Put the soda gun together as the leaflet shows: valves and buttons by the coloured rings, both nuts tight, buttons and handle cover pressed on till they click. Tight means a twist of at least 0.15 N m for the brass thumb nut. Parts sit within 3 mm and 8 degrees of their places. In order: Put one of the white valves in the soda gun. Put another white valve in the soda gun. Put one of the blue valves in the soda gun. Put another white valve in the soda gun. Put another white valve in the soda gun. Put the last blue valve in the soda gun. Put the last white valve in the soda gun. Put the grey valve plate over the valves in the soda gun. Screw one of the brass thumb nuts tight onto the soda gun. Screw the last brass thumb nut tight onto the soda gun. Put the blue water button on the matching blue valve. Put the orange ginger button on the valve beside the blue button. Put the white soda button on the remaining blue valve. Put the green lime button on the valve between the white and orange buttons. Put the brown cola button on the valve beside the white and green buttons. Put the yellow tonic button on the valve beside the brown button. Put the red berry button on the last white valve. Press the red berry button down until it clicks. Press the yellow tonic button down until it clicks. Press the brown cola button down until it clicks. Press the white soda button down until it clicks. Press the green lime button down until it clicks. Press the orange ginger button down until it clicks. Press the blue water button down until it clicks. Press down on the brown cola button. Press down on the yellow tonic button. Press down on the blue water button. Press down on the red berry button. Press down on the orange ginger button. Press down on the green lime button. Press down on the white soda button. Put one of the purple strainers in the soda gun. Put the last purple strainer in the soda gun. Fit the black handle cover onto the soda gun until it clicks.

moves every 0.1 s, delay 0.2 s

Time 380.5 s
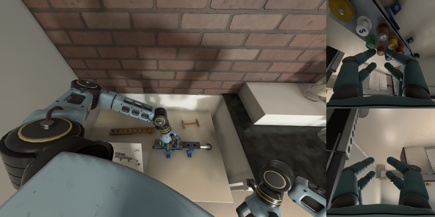C553 R575639227486576437597500478026t518479631i519521631m481520631r481479631e618571200 L513661305530591470571500571019t518518631i519483631m481483631r481517631e428578325

Lt500501500i500500499m500504500r500495500
Li500500499m500504500r500495500
Lm500504500
Lm500504500r500495500
Lm500504500r500496500
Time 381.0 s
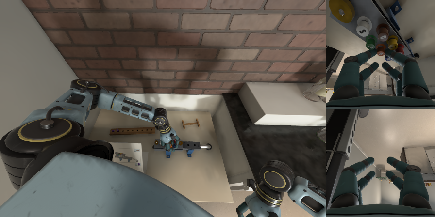C553 R575639227486576437597500478026t518479631i519521631m481520631r481479631e618571200 L513661305530591470571500571016t518516631i519485631m481488631r481510631e428578325

Lt500501500m500504500
Lm500504500
Lt500495499i500508497m500507497r500492496
Lt500489496i500517493m500515492r500484491
Lt500486494i500523489m500521487r500478486
Li500521490m500520488r500479487
Li500522490r500479488
hold
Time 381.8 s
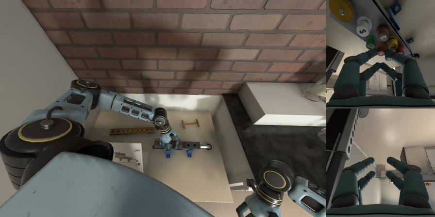C553 R575639227486576437597500478026t518479631i519521631m481520631r481479631e618571200 L513661305530591470571501571011t518514629i519487631m481494630r481505630e428578325

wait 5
L500499499
L500498499
L500497499
hold
L500496499
hold
hold
hold
Lt500494498i500511495m500510495r500489495
Lt499500500i500500499m500499500r500499500
Lt500502500i500498500m500498500r500502500
Lt500504500i500496500m500496500r500504500
Lt500508500i500494500m500489500r500513500
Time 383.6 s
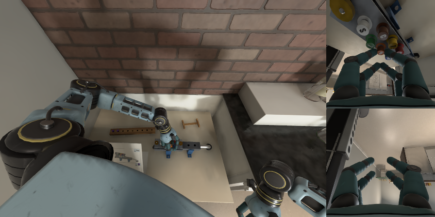C553 R575639227486576437597500478026t518479631i519521631m481520631r481479631e618571199 L514661305530590470571500571013t518515630i519485631m481492631r481505631e428578325

Lt500507501m500489500r500513500
Lt500502501m500491500r500511500
Li500499500m500495500
hold
hold
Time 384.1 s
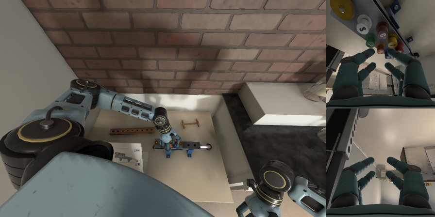C553 R575639227486576437597500478026t518479631i519521631m481520631r481479631e618571200 L513660305530591470571500571026t518522631i519479631m481482631r481518631e428578325

L499499499r500501500
hold
L499495500
L499490500
L495486500
L488486500
L482490500501500500500
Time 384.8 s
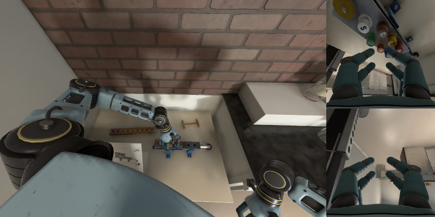C553 R575639227486576437597500478026t518479631i519521631m481520631r481479631e618571200 L513659305530591470571500571025t518521631i519479631m481480631r481521631e427577325

L479495500
L482499499
hold
hold
hold
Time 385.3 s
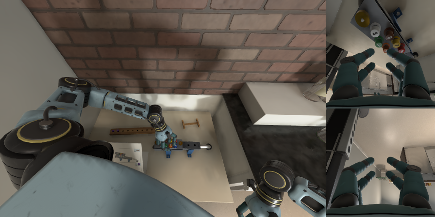C553 R575639227486576437597500478026t518479631i519521631m481520631r481479631e619571200 L507656306530591471570500571025t518521631i519479631m481480631r481521631e422574324

hold
hold
hold
L499507500
L498513500
L499516500
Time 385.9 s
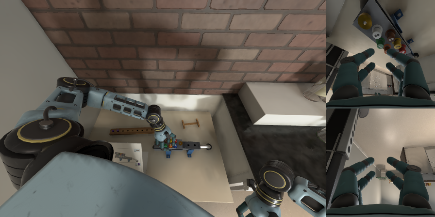C553 R575639227486576437597500478026t518479631i519521631m481520631r481479631e618571200 L507656306530591471571500571025t518521631i519479631m481480631r481521631e421574323

L499514499
L499509499
hold
hold
hold
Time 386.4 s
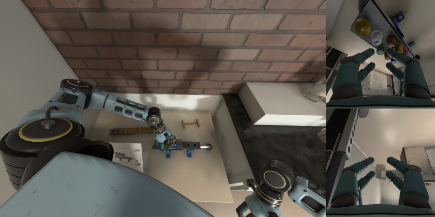C553 R575639227486576437597500478026t518479631i519521631m481520631r481479631e618571200 L506661306530591470571500571025t518521631i519479631m481480631r481521631e422576323

hold
hold
hold
L501500499
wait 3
Lt501496500i500505500m500505500r500495500
hold
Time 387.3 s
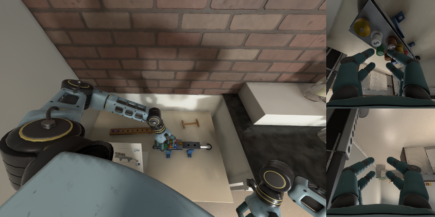C553 R575639227486576437597500478026t518479631i519521631m481520631r481479631e618571200 L507661306530591471571500571025t518520631i519479631m481480631r481521631e422576323

Lt500496500i500505500r500495500
Lt500496500i500505500m500505500r500495500
Lt500496500i500501500m500504500r500495500
Lt500496500m500504500r500495500
Lt500501500m500505500r500495500
Lt500501500i500500499r500495500
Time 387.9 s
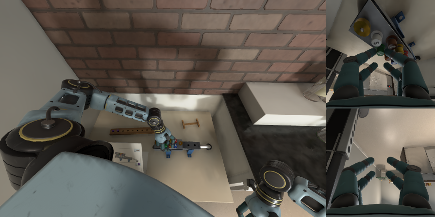C553 R575639227486576437597500478026t518479631i519521631m481520631r481479631e618571200 L507661306530591471571500571015t519515631i519484632m481486631r481514631e422576323

Lm500505500r500495500
Lm500505500r500495500
Lm500505500r500496500
Lt500496499i500505499m500504498r500496498
Lt500490496i500514495m500512493r500487493
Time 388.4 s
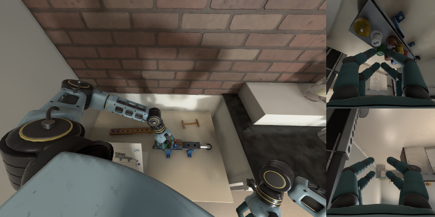C553 R575639227486576437597500478026t518479631i519521631m481520631r481479631e618571200 L507661306530591471571500571016t519515631i519483631m481493631r481507631e422576323

Lt500485494i500522491m500520489r500480488
Lt500486494i500522490m500520488r500479488
Li500522490
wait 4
L499499499
hold
L499498499
L499497499
hold
L499497499
hold
hold
Lt500493497i500511496m500510495r500490495
L499497499500499500500t500499500i500499500m500499500r500499500
Lt500502500i500498500m500498500r500502500
Lt500504500i500496500m500496500r500504500
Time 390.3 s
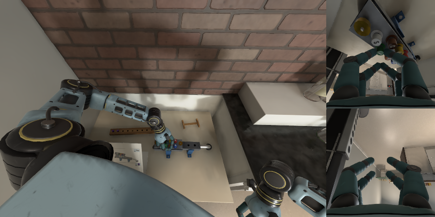C553 R575639227486576437597500478026t518479631i519521631m481520631r481479631e618570199 L507661305530591470571500571011t519513630i519485631m481494630r481505630e422576323

L499499499500500500500t500508500i500492500m500489500r500513500
Lt500508500i500494500m500488500r500513500
Lt500504500i500498500
hold
Lt500499500
